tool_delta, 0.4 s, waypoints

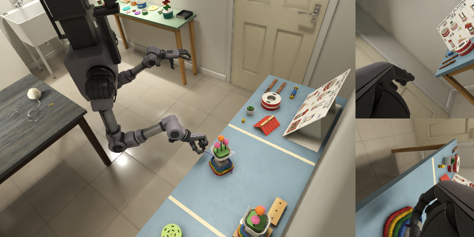R 4 1064 728, 44 70 -57, 59 25 77, 0, tips 16 39 109, 21 51 110, 5 45 64, -12 42 57, -28 40 52. L -92 931 1375, 46 87 20, -88 47 -1, 96, tips 15 22 118, 27 -115 120, 5 -117 119, -17 -116 115, -42 -112 96. Base. Camera 1151, -9 73 68, 99 13 0

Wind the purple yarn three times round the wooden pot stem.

R500500500500500500505t500490500i502513499m500498507r500499505l501498505 L501500500500500502499t500501500i500497497m500500501r500501501l500500500 B500500500
